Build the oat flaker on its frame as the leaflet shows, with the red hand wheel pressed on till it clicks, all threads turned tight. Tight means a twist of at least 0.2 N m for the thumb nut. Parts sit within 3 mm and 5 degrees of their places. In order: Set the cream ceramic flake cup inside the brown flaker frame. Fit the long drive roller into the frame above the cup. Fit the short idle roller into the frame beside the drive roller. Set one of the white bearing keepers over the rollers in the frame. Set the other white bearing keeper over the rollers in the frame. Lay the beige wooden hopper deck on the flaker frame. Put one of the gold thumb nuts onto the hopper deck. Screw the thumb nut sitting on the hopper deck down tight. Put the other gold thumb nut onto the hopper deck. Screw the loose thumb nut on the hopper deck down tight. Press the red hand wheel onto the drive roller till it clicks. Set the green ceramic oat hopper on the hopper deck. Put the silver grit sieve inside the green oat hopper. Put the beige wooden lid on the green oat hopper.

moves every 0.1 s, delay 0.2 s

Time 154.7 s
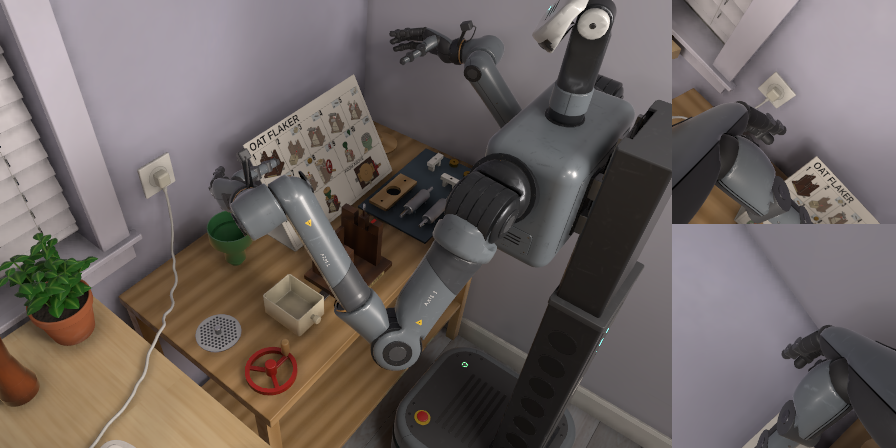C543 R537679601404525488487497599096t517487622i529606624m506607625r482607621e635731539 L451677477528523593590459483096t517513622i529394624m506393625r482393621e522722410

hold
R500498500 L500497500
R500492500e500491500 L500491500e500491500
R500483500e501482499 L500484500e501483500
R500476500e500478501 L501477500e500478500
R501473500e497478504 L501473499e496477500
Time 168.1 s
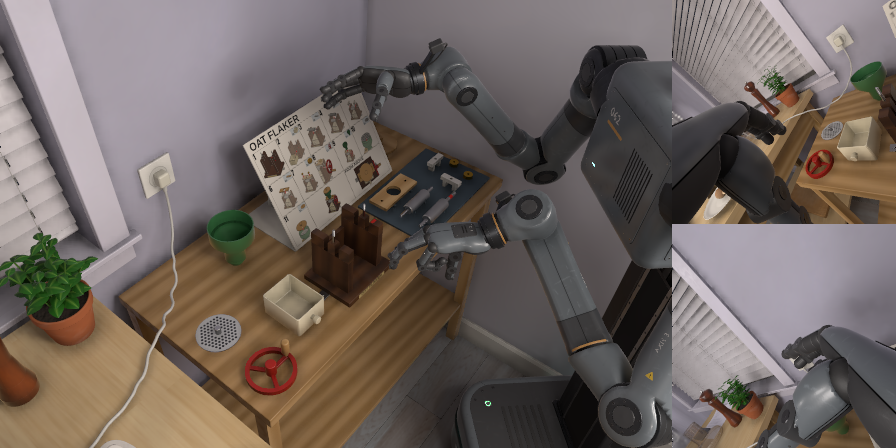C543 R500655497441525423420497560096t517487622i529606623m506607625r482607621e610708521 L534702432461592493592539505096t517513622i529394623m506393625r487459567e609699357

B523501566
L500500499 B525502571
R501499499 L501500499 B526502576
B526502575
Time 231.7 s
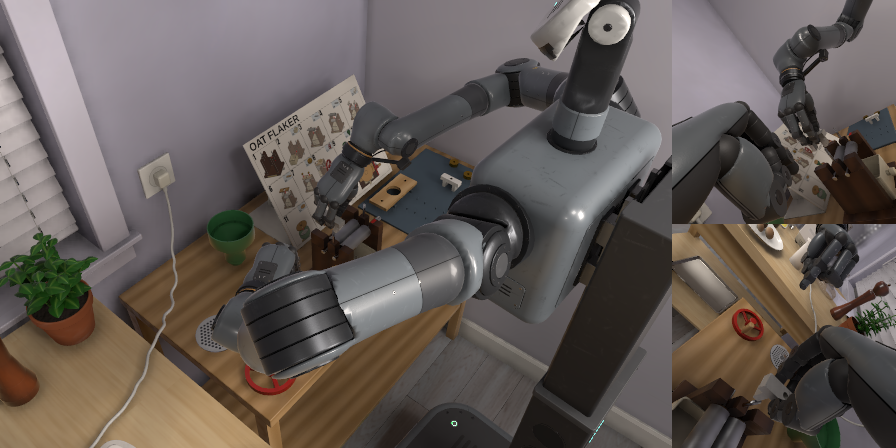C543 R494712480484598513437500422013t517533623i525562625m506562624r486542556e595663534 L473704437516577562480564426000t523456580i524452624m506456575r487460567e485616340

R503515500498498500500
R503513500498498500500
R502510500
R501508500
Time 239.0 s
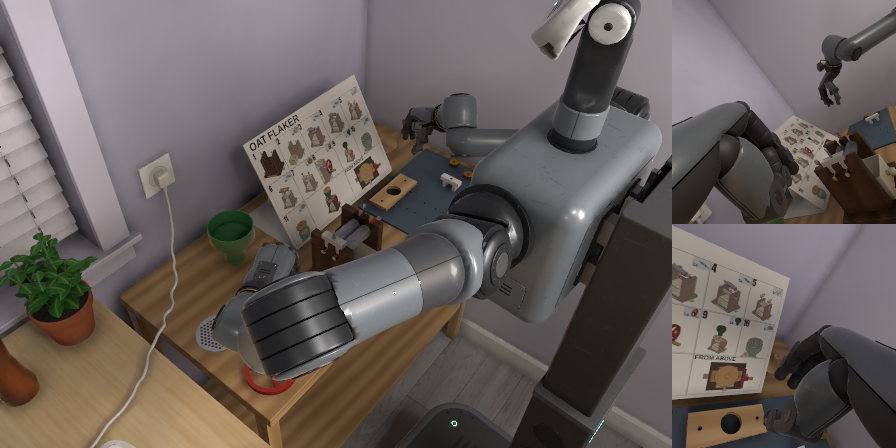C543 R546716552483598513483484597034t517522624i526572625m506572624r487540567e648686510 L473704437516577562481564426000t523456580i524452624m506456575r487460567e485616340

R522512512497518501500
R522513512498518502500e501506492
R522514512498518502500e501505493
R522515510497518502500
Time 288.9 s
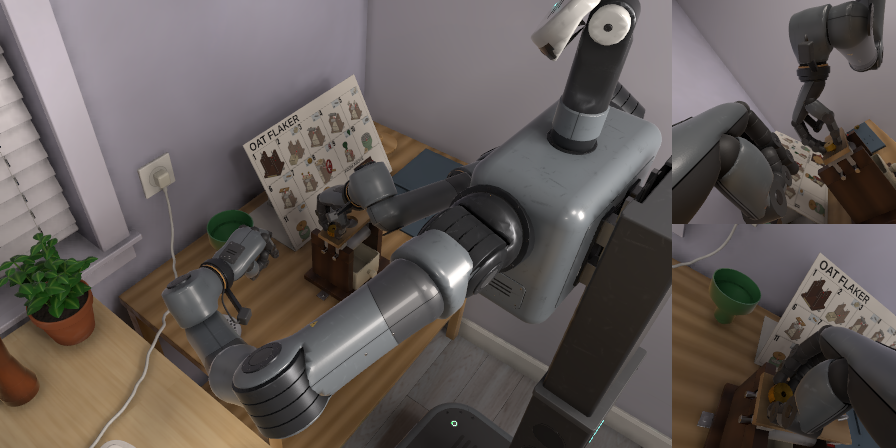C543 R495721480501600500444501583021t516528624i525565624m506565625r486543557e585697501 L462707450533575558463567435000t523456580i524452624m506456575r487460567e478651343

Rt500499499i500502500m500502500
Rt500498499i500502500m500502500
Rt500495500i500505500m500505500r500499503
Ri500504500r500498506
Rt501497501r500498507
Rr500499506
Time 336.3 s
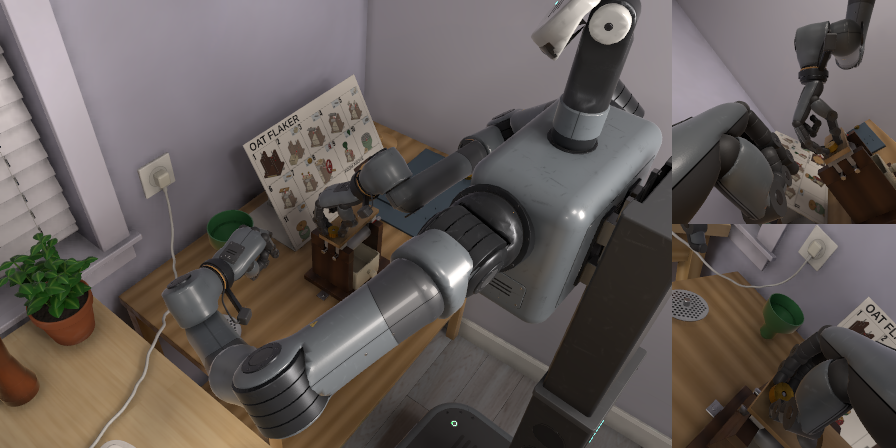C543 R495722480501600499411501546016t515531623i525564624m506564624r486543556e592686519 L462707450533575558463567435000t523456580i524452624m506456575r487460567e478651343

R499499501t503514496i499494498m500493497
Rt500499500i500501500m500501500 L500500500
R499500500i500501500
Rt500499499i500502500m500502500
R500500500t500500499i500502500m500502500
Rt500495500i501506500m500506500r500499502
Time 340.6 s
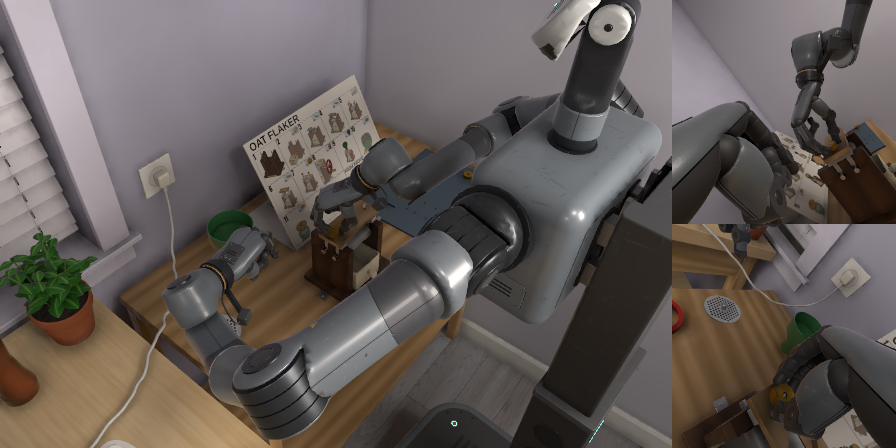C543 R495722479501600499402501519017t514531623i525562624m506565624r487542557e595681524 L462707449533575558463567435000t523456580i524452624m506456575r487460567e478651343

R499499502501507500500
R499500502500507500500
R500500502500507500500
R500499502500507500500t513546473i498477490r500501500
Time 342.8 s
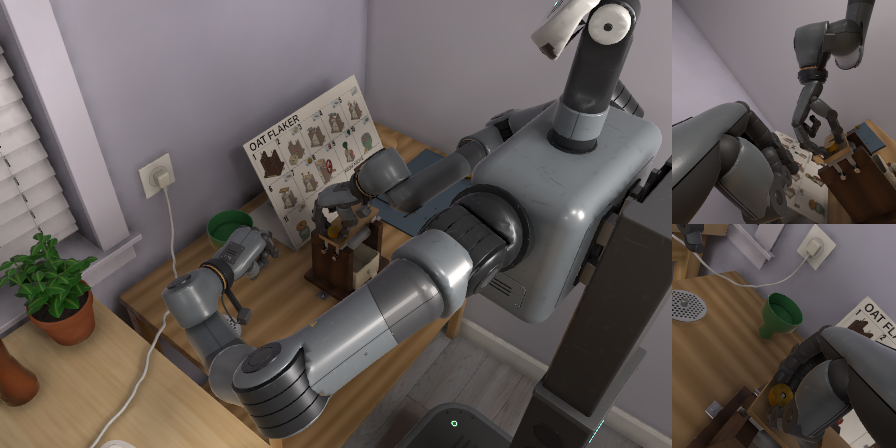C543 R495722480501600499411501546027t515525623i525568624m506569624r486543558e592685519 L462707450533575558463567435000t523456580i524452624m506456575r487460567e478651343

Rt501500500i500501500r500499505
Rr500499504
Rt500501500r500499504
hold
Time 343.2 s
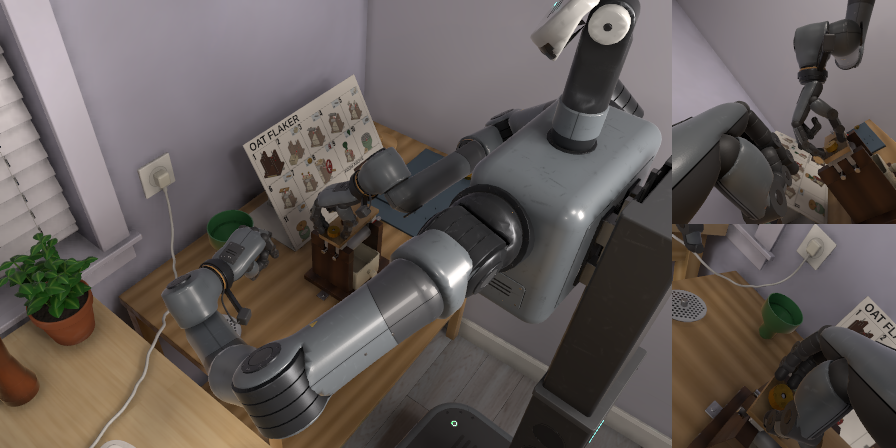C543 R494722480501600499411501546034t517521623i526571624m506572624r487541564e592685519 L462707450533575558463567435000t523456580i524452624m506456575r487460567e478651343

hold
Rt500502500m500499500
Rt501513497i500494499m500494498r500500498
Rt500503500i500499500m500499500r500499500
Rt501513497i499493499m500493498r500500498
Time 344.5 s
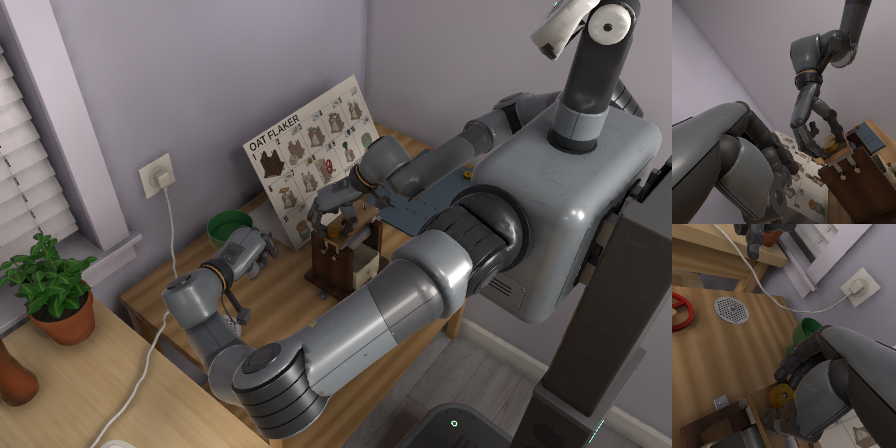C543 R495722480501600501401501487032t517522623i526570625m506571624r487540567e597674529 L462707450533575558463567435000t523456580i524452624m506456575r487460567e478651343

R499499501499452500500
R499499501499453500500e476474503
R499498501500453500500
R500498500500451500500
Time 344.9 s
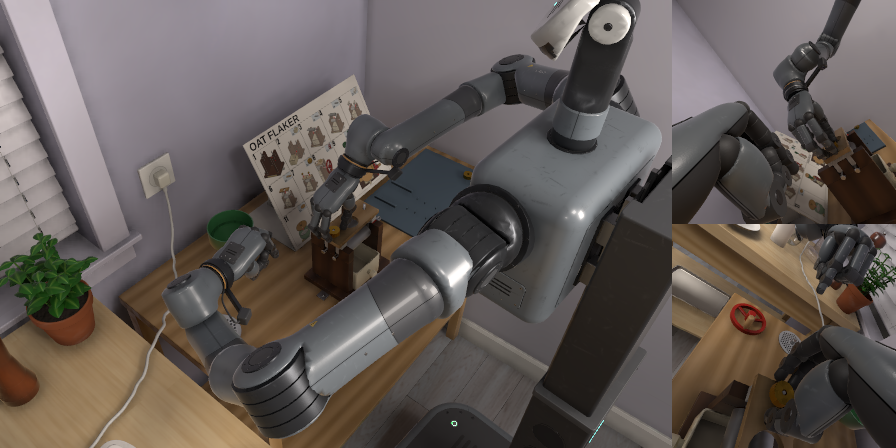C543 R495722481501600501434501425031t517523623i526570625m506571624r487540567e590659534 L462707450533575558463567435000t523456580i524452624m506456575r487460567e478651343

R500499499499448499500
R500499499499447499500
R499499499500447499500
R499499499500447499500
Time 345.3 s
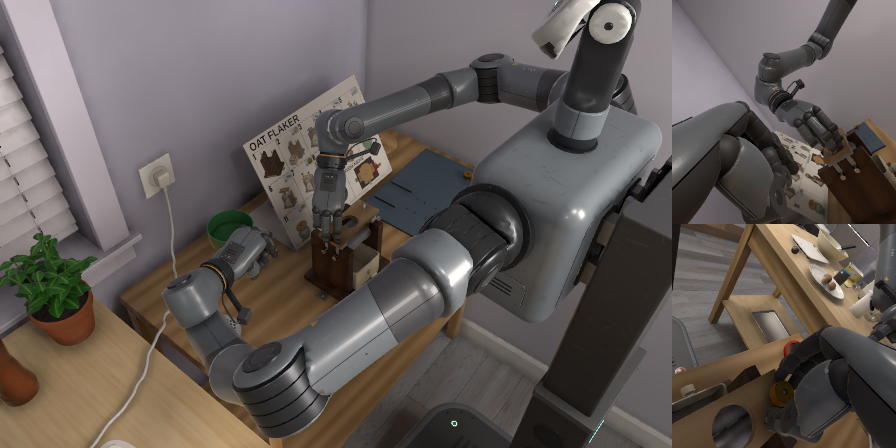C543 R495722481500600500504500400031t517523623i526570625m506571624r487540567e574658528 L462707450533575558463567435000t523456580i524452624m506456575r487460567e478651343

R500499499500450499500
R500499499500469499500
R501499500500489499500
R501500501501498500500
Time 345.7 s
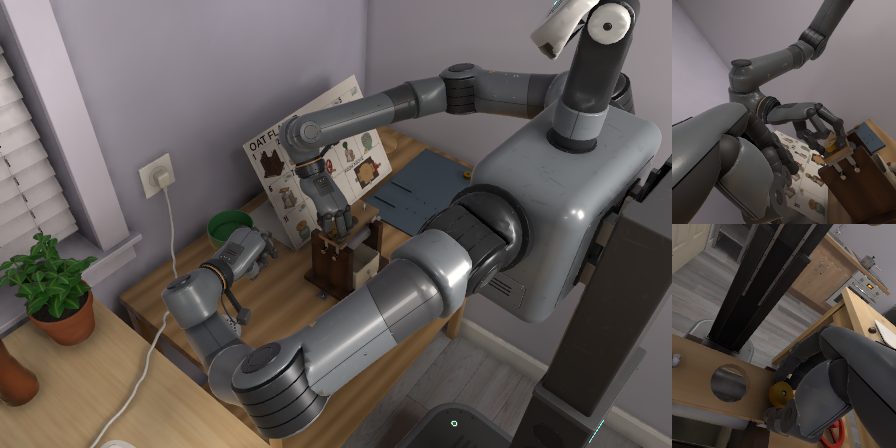C543 R494721480500600499564499423031t517523623i526570625m506571624r487540567e559657516 L462707449533575558463567435000t523456580i524452624m506456575r487460567e478651343

R501500501t500502500i500497500m500498500
Rt500504500i500495500m500495500 L501500501
Rt500504500i499495500 L500500500
Rt500504500i500495500m500495500
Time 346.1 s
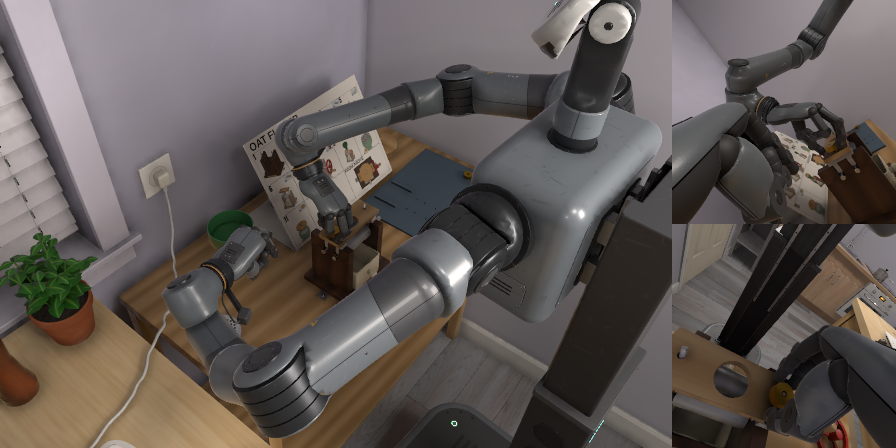C543 R495721481500600500565499424027t517525623i525568625m506569624r487540567e559657516 L462707450533575558463567435000t523456580i524452624m506456575r487460567e478651343

Rt500503500i500499500m500501500
Rt500503500m500501500 L500500500
Rt501508498i499493498m500495498 L500500500
Rt503526490i499483494m500484494r500500497
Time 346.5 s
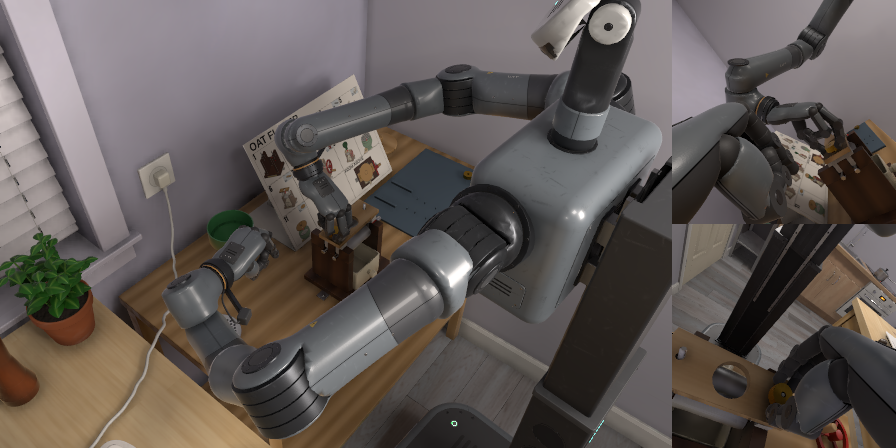C543 R495721481500600500565500424022t517528623i525566625m506568625r487540567e559657516 L462707450533575558463567435000t523456580i524452624m506456575r487460567e478651343

R500500500500502500500t504534485i498478492m500480492
R500500500500514500500t504532486i498480493m500483493r500500497e510498510
R500500500500527500500r500500497
R500500500499534500500r500500497
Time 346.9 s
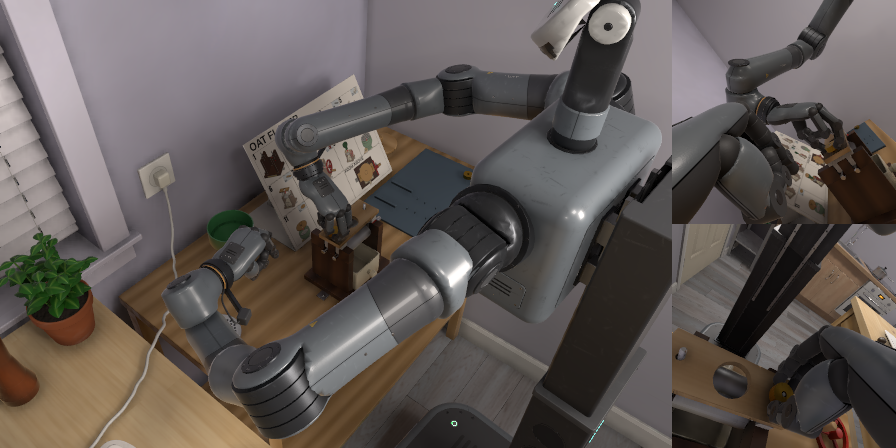C543 R495722481501600500558500419017t516531623i525564624m506564624r487540564e561656518 L462707449533575558463567435000t523456580i524452624m506456575r487460567e478651343

R500500499499535501500r500500497
R499500499500536501500t509529488i499484494m500484493r500500497e530502521
R498500499500536500500t510525491i499487496m500486495
R498500499500536500500t510520493i499490497m500489496r500501497
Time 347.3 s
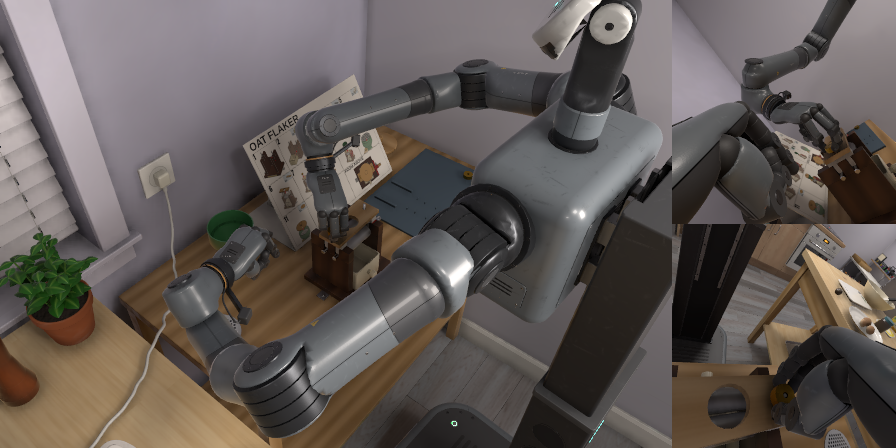C543 R496722481500600500512500401017t511530623i525562624m506565624r487540560e572658527 L462707450533575558463567435000t523456580i524452624m506456575r487460567e478651343

R498500500500536501500t511517495i499492498m500490497
R498500500500536501500t511514496i499493498m500492497
R498500501500537501500t508513497i499494498r500501499e524495511
R497500502500537501500t503514496m500491496r500502499
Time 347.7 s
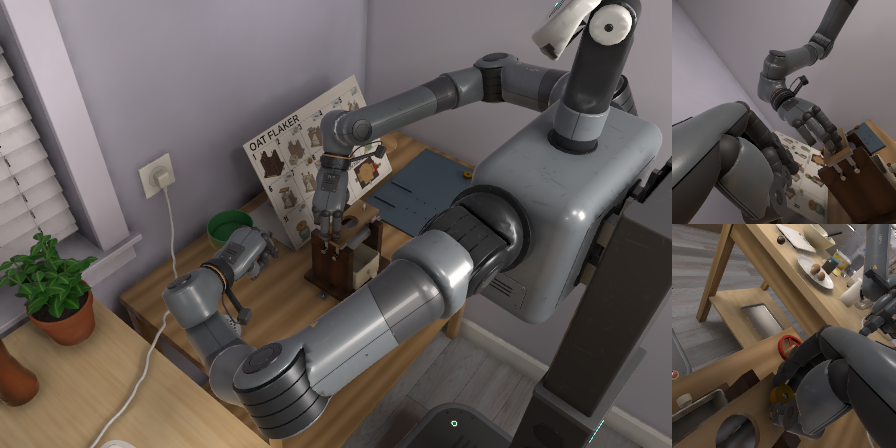C543 R496722480501600500461501408018t518529623i525561624m506566625r487541557e584658533 L462707449533575558463567435000t523456580i524452624m506456575r487460567e478651343

R497500503500536501500t501519494i499491497m500488495
R497500503500535501500t501523492i499490497m500486494
R497500504500536501500t501524491i499491497m500484494 L500500502
R496500505500536501500t500523491m500482493
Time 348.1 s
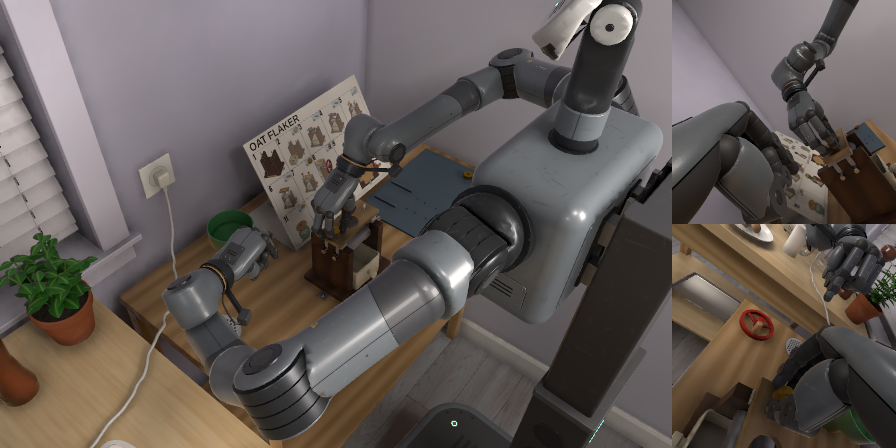C543 R496722479501600500420501440013t520533623i524557623m506566625r486543556e593659535 L462707449533574558463567435000t523456580i524452624m506456575r487460567e478651343

R496500507501537501500t500520493i500495499m500482493
R497500508501537500500t497512496i500499500m500486495
R497500509501537500500t496506498m500489496
R498500510501537500500t496502499i500502500m500491497
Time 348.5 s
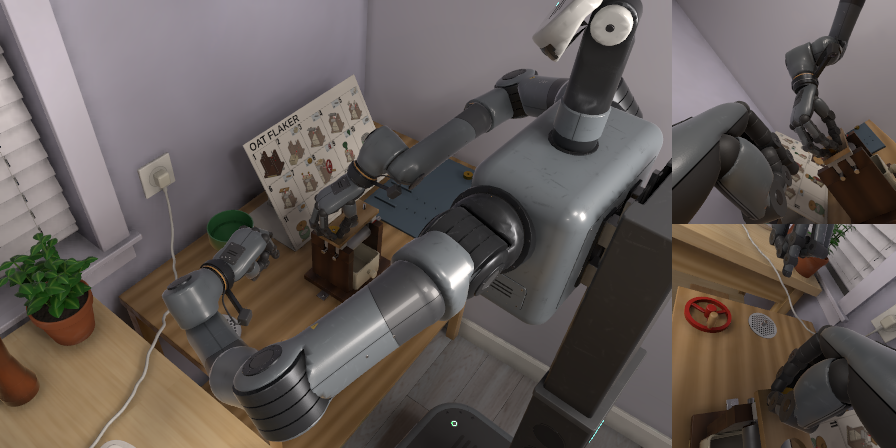C543 R495722477501600499401501488004t522539621i524553622m506566625r486543556e596671530 L462707449533574558463567435000t523456580i524452624m506456575r487460567e478651343

R500501510501534500500t497501500i500504501m500492498
R501501509502522500500t497501500i500505502m500493498
Rt498500500i500506502m500493498r500499501
Rt499500500m500494498r500499503 L501500503
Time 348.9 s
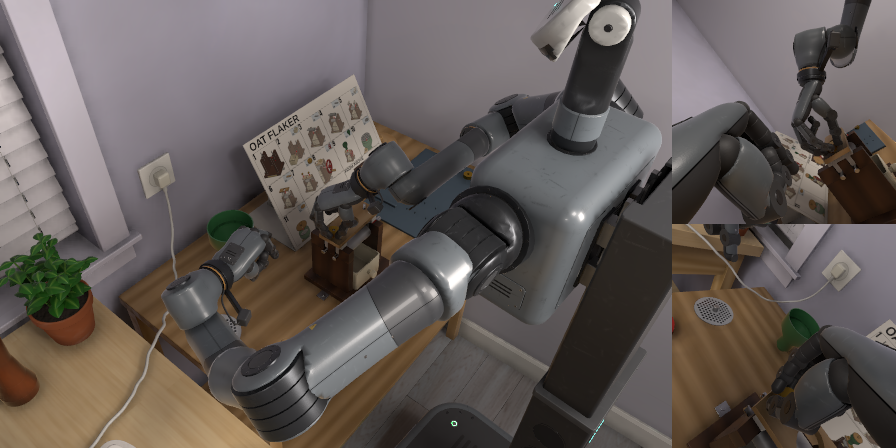C543 R494721478500600498405500531010t519534623i524554623m506567626r486543556e593680524 L462707449533574558463567435000t523456580i524452624m506456575r487460567e478651343

R502502507t499500499m500496498r500499504 L501500503
Rt498500500m500497499r500499502
Rt499501500i500499500m500499500r500500499
R501501505t500501500m500501500r500501497 L500500500
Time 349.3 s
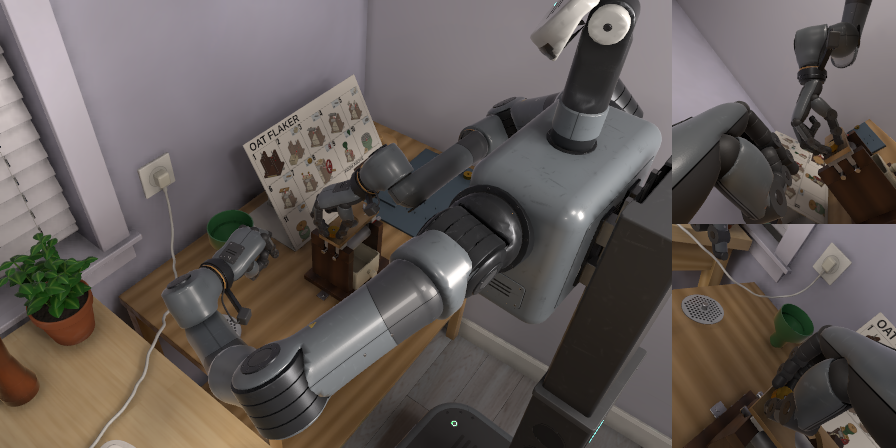C543 R494721479500600499406500533016t521531623i525560624m506567626r487542560e593681524 L462707450533574558463567435000t523456580i524452624m506456575r487460567e478651343

Rt500501500i500501500m500501500
Rt500499500m500502500
Rt500498500i500502500m500503500 L501499501
Rt499495500i501507500m500505500r500499502
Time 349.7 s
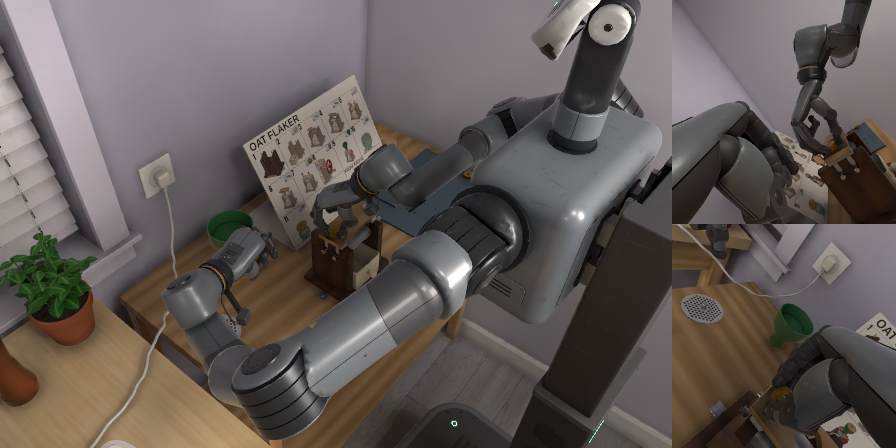C543 R494721479500600500406500533019t521530624i525562625m506568626r486543557e593681524 L462707449533574558463567435000t523456580i524452624m506456575r487460567e478651343

R501501502t496493499i501509499m500503499r500499505
Rt495493499i501509499m500500499r500498506
Rt497497500i500503500r500498506
Rt499500500r500499505
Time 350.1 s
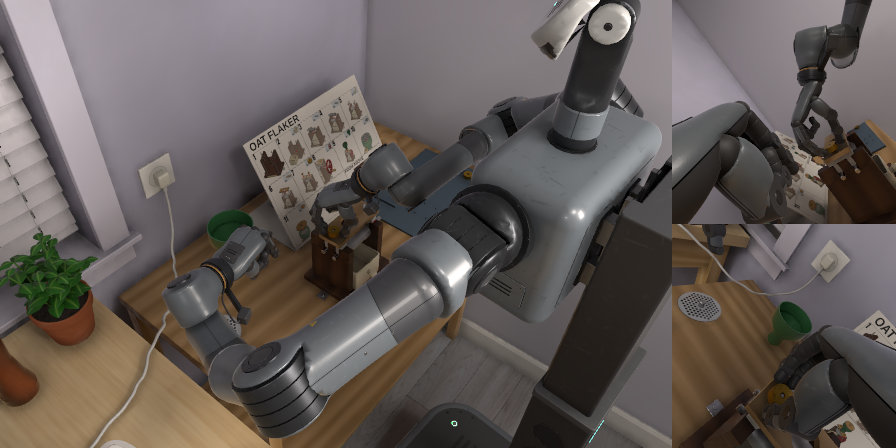C543 R495721480500600500406500534032t518523623i526571624m506572625r487541561e593680524 L462707450533575558463567435000t523456580i524452624m506456575r487460567e478651343

hold
R500500500500497500500r500500502
R501500500500481500500e507485513
R501500501500466500500
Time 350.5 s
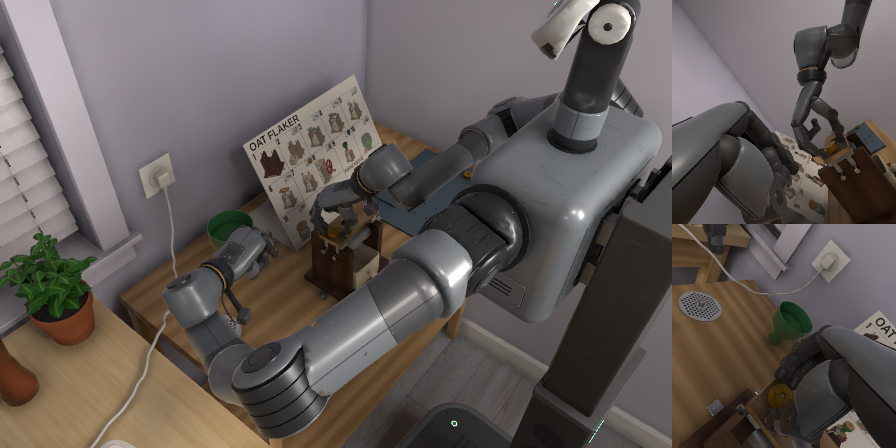C543 R495722480500600500405500532032t517522623i526571625m506571625r487540566e593680524 L462707450533575558463567435000t523456580i524452624m506456575r487460567e478651343

R501500502500475500500
R500499501499490500500
hold
R500499500500500500500t500502500i500498500m500496499
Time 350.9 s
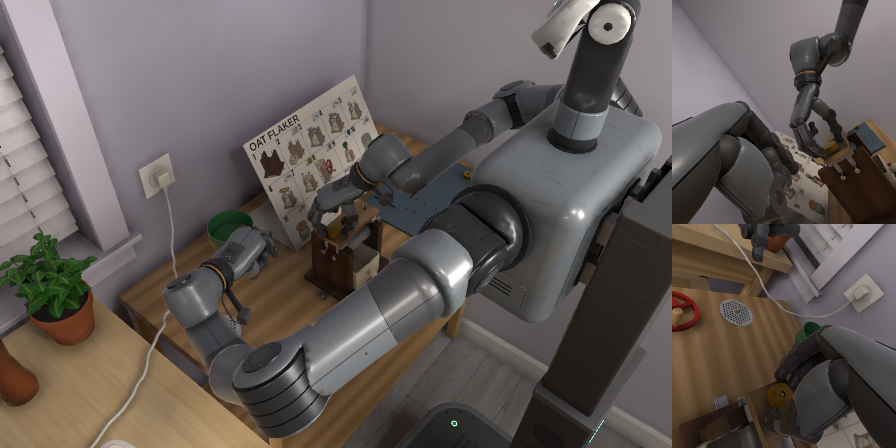C543 R495722480501600500400501499032t517522623i526571625m506571625r487540566e596673529 L462707450533575558463567435000t523456580i524452624m506456575r487460567e478651343

Rt500507500i499492500m500491499
Rt500511500i499489500m500489500
Ri500495500m500495500
Rt500499500i500499500m500499500
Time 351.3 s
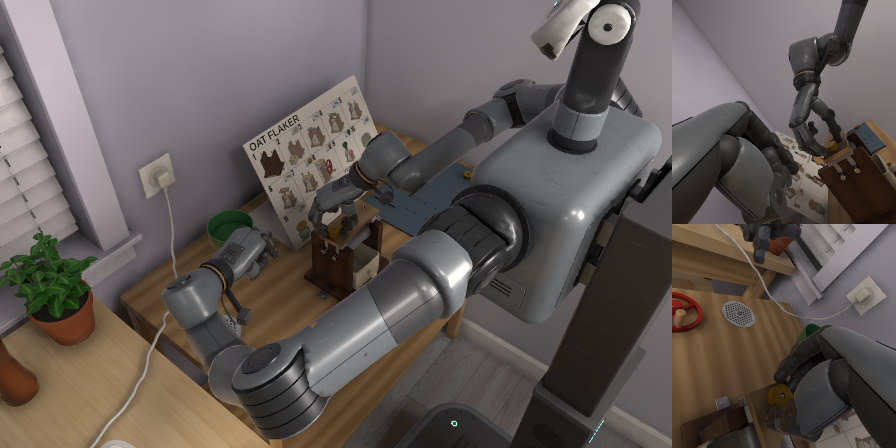C543 R495722480500600500400500499021t517527624i525565625m506564625r487540566e596673529 L462707449533575558463567435000t523456580i524452624m506456575r487460567e478651343

Rt502519493i499490496m500490495r500500499
Rt505538482i498480492m500481490r500500497
Rt507549471i498473488m500475485
R500500501500501500500r500500497
R500500501500503500500t507548472i498473488m500474486r500500497
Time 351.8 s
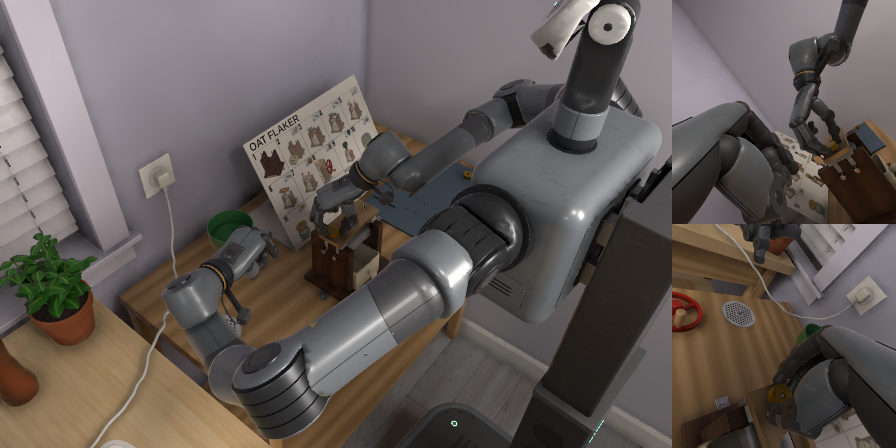C543 R495722480501600500400501499017t517529623i525563624m506563624r487540564e596673529 L462707449533575558463567435000t523456580i524452624m506456575r487460567e478651343

R500500501500505500500r500500497
R500500501500506500500t507547472i498474488r500500497
R500500502500507500500t507545474i498476489m500475486r500500497
R500500502500507500500t507543477i498478491m500476488
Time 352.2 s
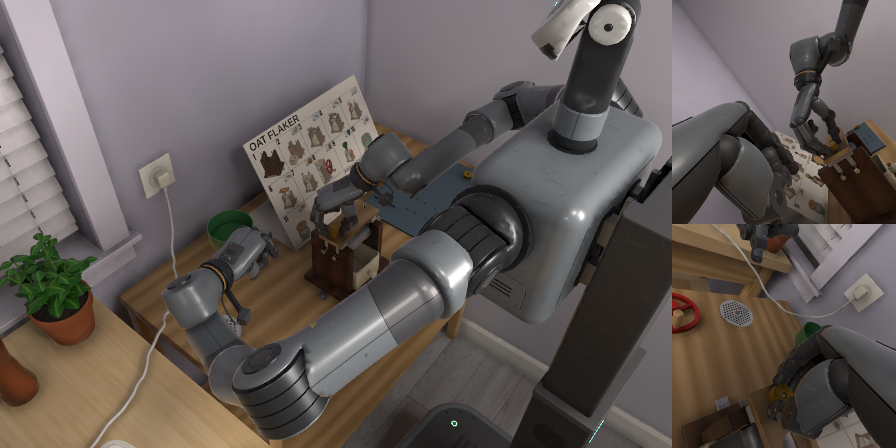C543 R495722480500600500400500504016t517530623i525562624m506564624r487540561e596675529 L462707449533574558463567435000t523456580i524452624m506456575r487460567e478651343

R500500502500507500500t507541479i498479491r500501498
R500500502500507500500t507540480i498480492m500477489
R500500502500507500500t507539481i498481492r500501499
R500500502500507500500t507537482i499482493m500478489r500501499
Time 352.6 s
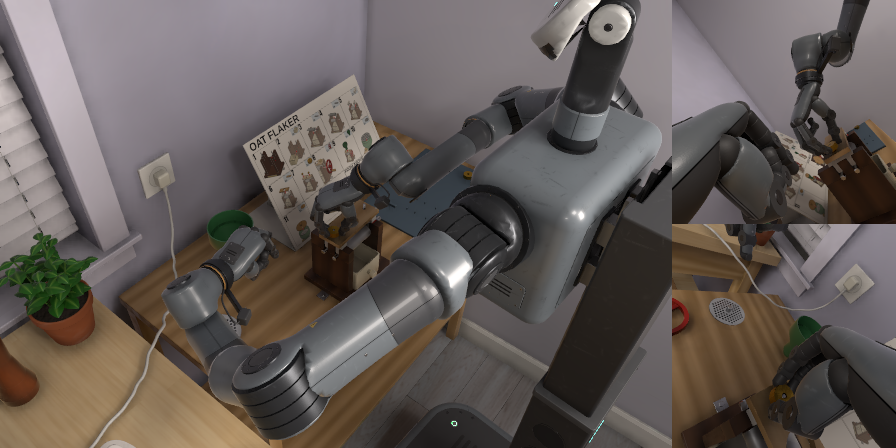C543 R495722479500600499401500514017t515530623i525561624m506564625r487541558e595677527 L462707449533574558463567435000t523456580i524452624m506456575r487460567e478651343

R500500502500507499500t507536483r500501499
R500500502501508499500i499483493r500501499
R500500502501508500500t508535484m500479489
R501500503500507500500 L501500501
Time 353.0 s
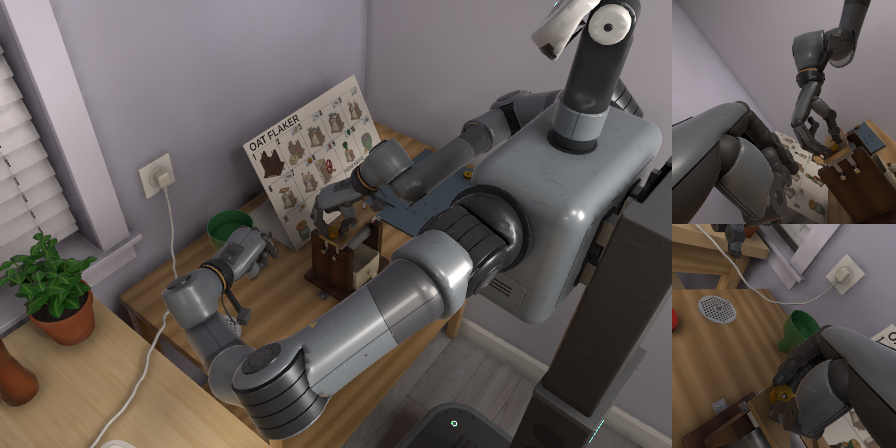C543 R495722479501600499403501523017t514530623i525561624m506564625r487542557e594679525 L462707449533575558463567435000t523456580i524452624m506456575r487460567e478651343

R501500503500507500500
R500500503500508500500
R500500502500508500500t510537483i499482493m500478489
R501500502500507500500t511538482
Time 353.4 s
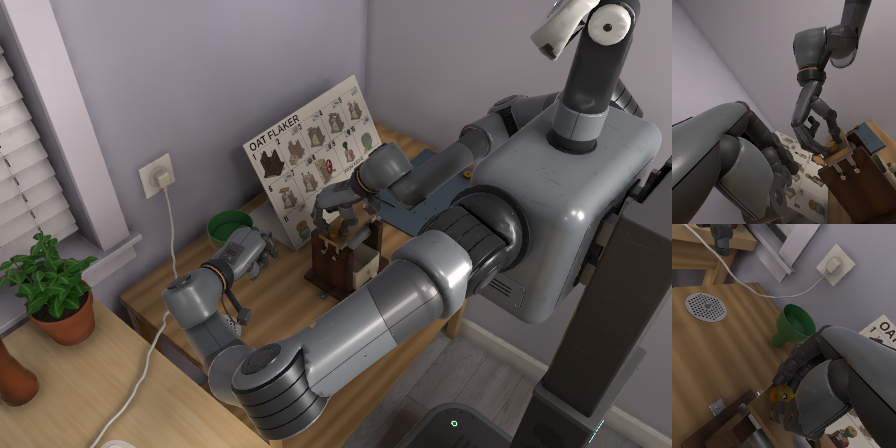C543 R495722479500600500405500532017t514529623i525561624m506564625r486542556e593680524 L462707449533574558463567435000t523456580i524452624m506456575r487460567e478651343

R501500502500507500500
R500500501500508499500
R500500501500507499500 L500500500
R500500501500504500500
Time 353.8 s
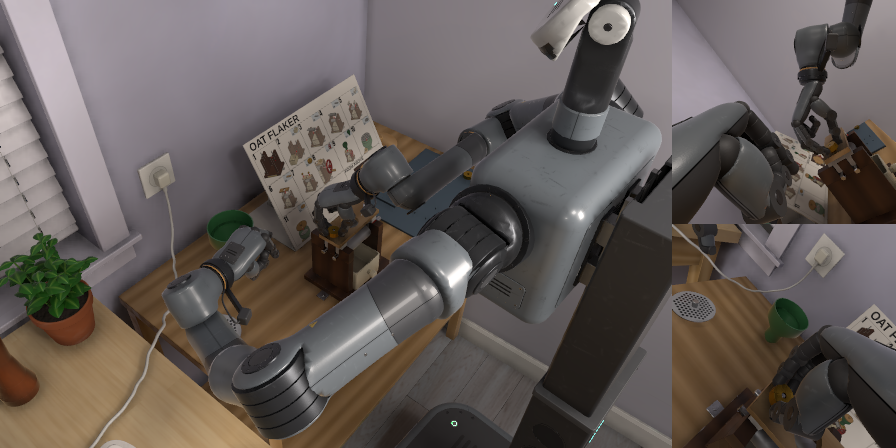C543 R495722480500600499409501541017t514530623i525562624m506563624r486542556e591682522 L462707450533575558463567435000t523456580i524452624m506456575r487460567e478651343

hold
Rt512537483m500479490
hold
Rt510529489i499486495m500484493
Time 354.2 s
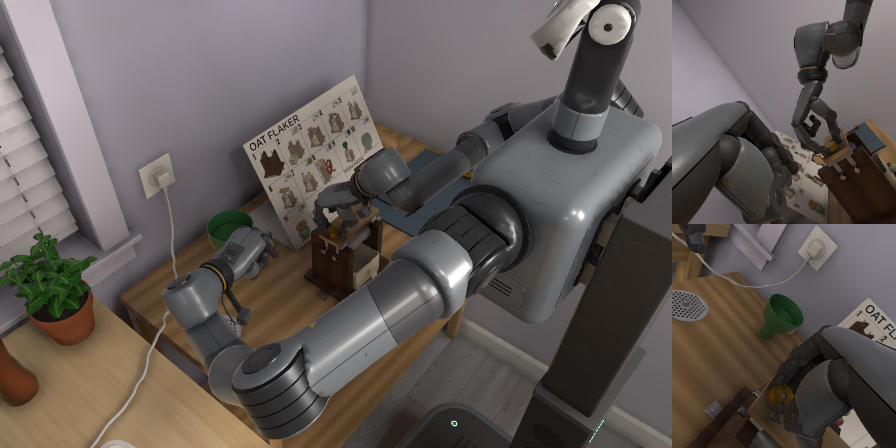C543 R494722480501600500411501545017t514529623i525562624m506563624r486542556e591683521 L462707450533575558463567435000t523456580i524452624m506456575r487460567e478651343

Rt503510498i500495499m500494498
Rt499500500i500501500m500501500
Rt499499500i500501500m500501500
Ri500502500m500502500
R501500500500501500500t500499500i500502500m500502500
Rt501495500i501505500m500506500r500499502
Rt503493500i501509500m500506500r500499505
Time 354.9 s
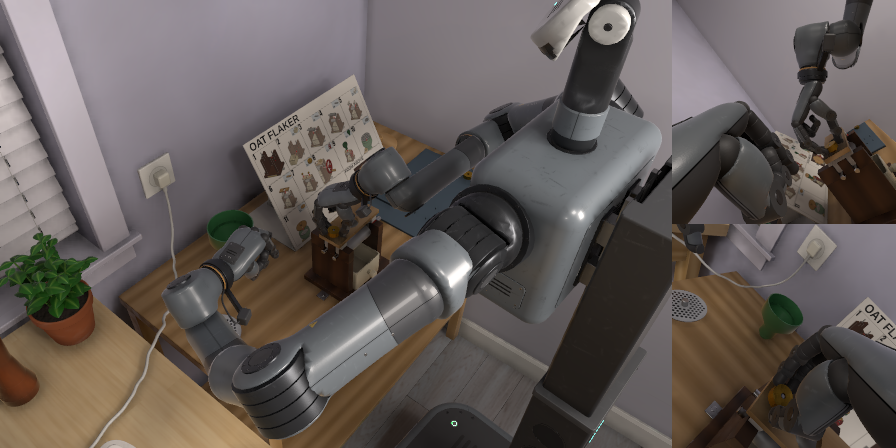C543 R495722480501600500411501546022t513526623i525564625m506566625r486542556e591683521 L462707450533575558463567435000t523456580i524452624m506456575r487460567e478651343

Rt503496500i501507500m500504500r500499505
Ri500503500r500499506
R500500500t501501500r500499505
Ri500499500r500499504
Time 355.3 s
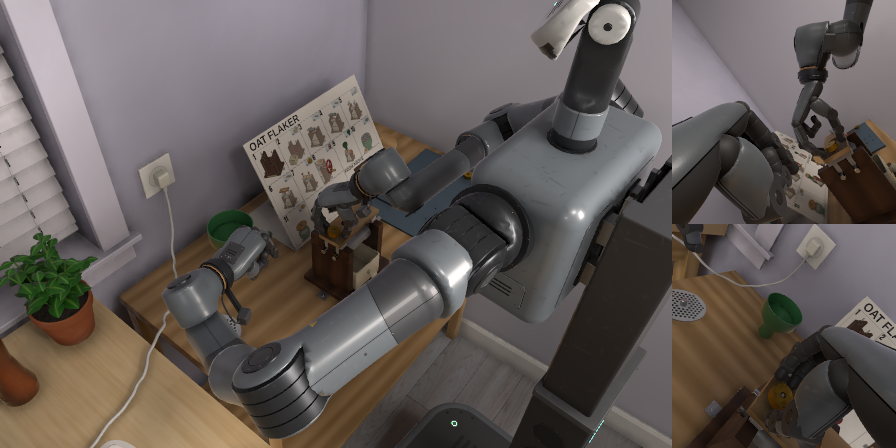C543 R495722480501600500411501546035t516521623i526573625m506571625r487541561e591683521 L462707450533575558463567435000t523456580i524452624m506456575r487460567e478651343

hold
Rr500500501
Rr500500501
R500498500e498496502
R500489500
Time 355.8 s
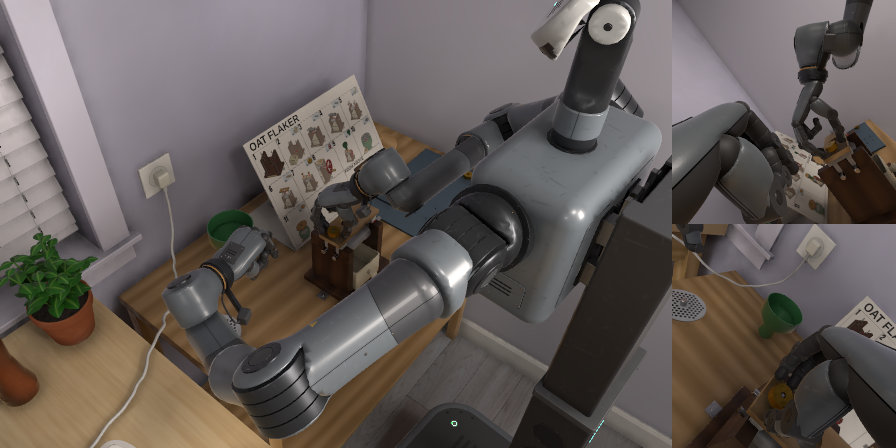C543 R495722480501600500411501546033t516522623i526572625m506571625r487540566e591683521 L462707450533575558463567435000t523456580i524452624m506456575r487460567e478651343

R501479502t500497500i500503500m500503500
R505475512500501500500m500504500
R509477525500503500500
R513484538500505500500
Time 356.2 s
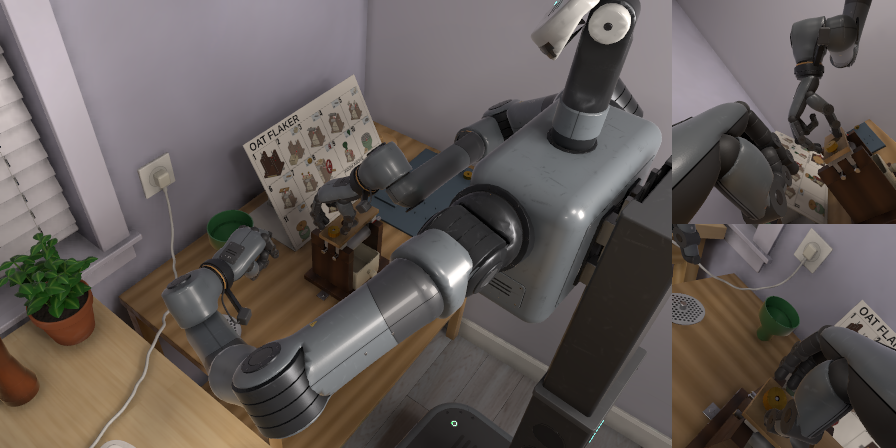C543 R495716481501600500411501546036t516521623i526573625m506573625r487540567e591680523 L462707450533575558463567435000t523456580i524452624m506456575r487460567e478651343

R517491547500507500500e529488516
R520496548500507500500
R523498547500507500500
R528502543500508499500
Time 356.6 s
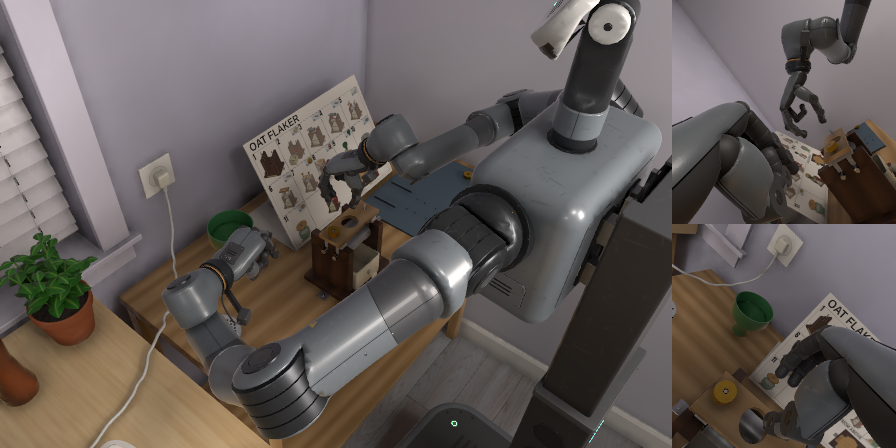C543 R501710498500600499416501554039t516519623i526575625m506575625r487540567e603675530 L462707450533575558463567435000t523456580i524452624m506456575r487460567e478651343

R532505540501508499500
R534509537501508500500e543488503
R537511534500508500500e544485500
R539513532500508500500e544485497
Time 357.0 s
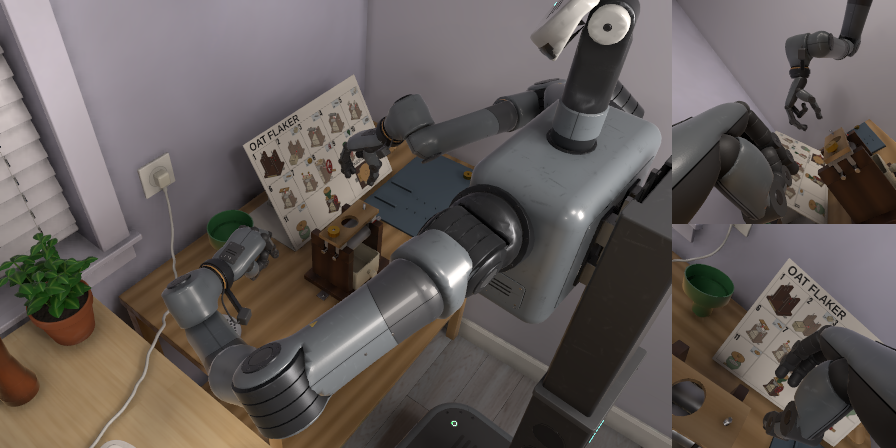C543 R514711516501600500422501563039t516519623i526575625m506575625r487540567e621671532 L462707450533574558463567435000t523456580i524452624m506456575r487460567e478651343

R540515530500508500500e543484494
R540516528500508500500e540481493
R540516527500507499500
R541517528500507499500
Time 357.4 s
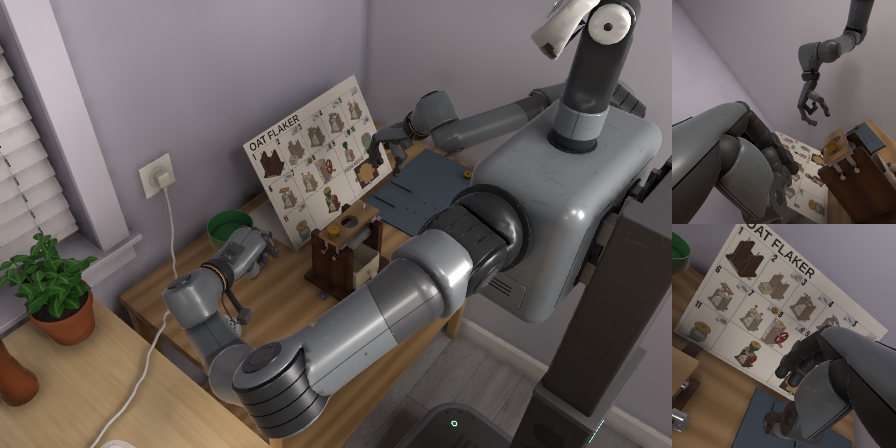C543 R531717530500600499431501572039t516519623i526575625m506575625r487540567e640664529 L462707450533575558463567435000t523456580i524452624m506456575r487460567e478651343

R540518529501507500500
R539518530501507500500
R539518530500507500500
R538518530500506500500
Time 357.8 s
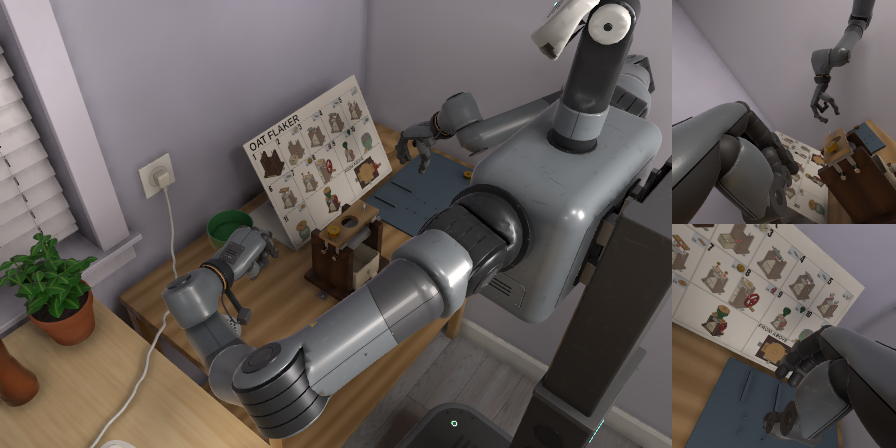C543 R548725542501600500439501579039t516519623i526575625m506575625r487540567e654653525 L462707450533574558463567435000t523456580i524452624m506456575r487460567e478651343

R538518530500506500500e514476493
R538518531500506500500
R538519532500506499500
R537519532500505499500
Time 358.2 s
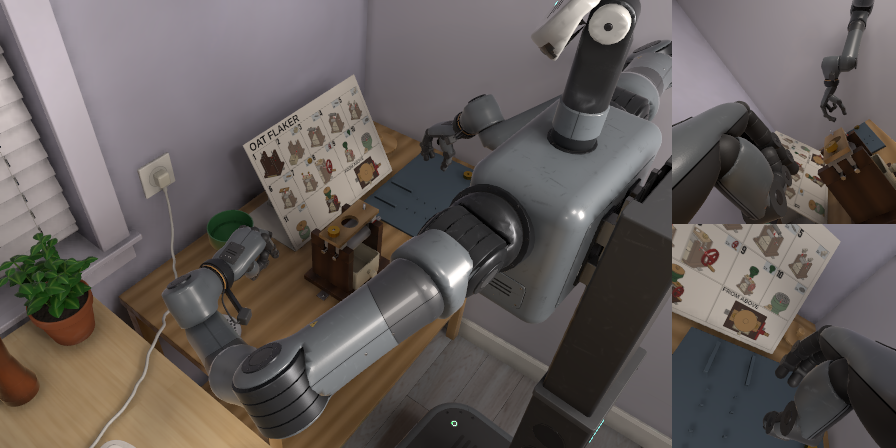C543 R565732555500600499446501584039t516519623i526575625m506575625r487540567e660644522 L462707450533575558463567435000t523456580i524452624m506456575r487460567e478651343

R536518531501505500500
R535517530501505500500
R532516527500504500500
R524512521500504500500
